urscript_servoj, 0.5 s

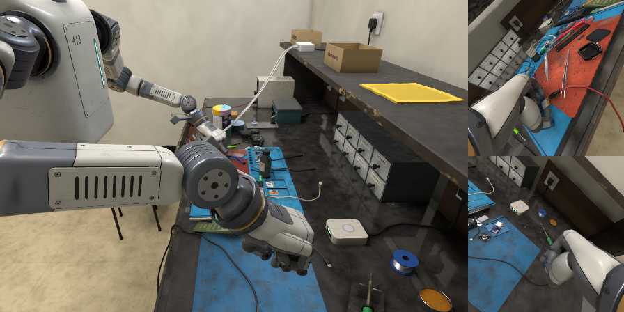R joints 55 78 -70 102 -105 40 -165, 462 -313 155, 0 8 -100, 98 21 1, 0, tips 21 44 80, 17 47 124, 6 44 74, -10 41 66, -22 39 60. L joints -25 51 2 98 83 -36 -50, 345 302 3, 9 -8 -99, -83 55 -12, 15, tips 17 -26 106, 17 -68 107, 6 -43 74, -10 -40 66, -22 -39 60. Torso joints 602. Camera 389 -630 506, 2 89 -46, 100 -2 1
servoj([0.9541, 1.3678, -1.2139, 1.7736, -1.8255, 0.6931, -2.8746]) # right
rq_move(255) # right
set_thumb([0.021, 0.044, 0.080]) # right
set_index([0.017, 0.047, 0.124]) # right
set_middle([0.006, 0.044, 0.074]) # right
set_ring([-0.010, 0.041, 0.066]) # right
set_little([-0.022, 0.039, 0.060]) # right
servoj([-0.4372, 0.8842, 0.0292, 1.7073, 1.4566, -0.6323, -0.8693]) # left
rq_move(214) # left
set_thumb([0.017, -0.026, 0.106]) # left
set_index([0.017, -0.068, 0.107]) # left
set_middle([0.006, -0.043, 0.074]) # left
set_ring([-0.010, -0.040, 0.066]) # left
set_little([-0.022, -0.039, 0.060]) # left
set_torso([0.602])

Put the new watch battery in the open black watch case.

set_index([0.017, 0.048, 0.125]) # right
set_middle([0.006, 0.044, 0.075]) # right
set_little([-0.022, 0.038, 0.060]) # right
rq_move(237) # left
set_thumb([0.018, -0.031, 0.107]) # left
set_index([0.018, -0.060, 0.108]) # left
set_little([-0.021, -0.039, 0.060]) # left
